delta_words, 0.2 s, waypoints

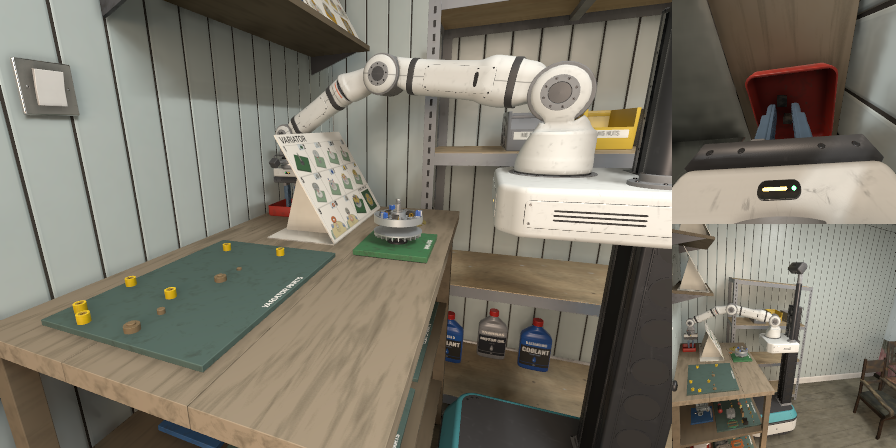R -151 243 1177, 0 100 0, -92 0 39, 21. Base. Camera 1117, -1 26 97, 100 2 0

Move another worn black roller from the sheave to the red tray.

B500500500
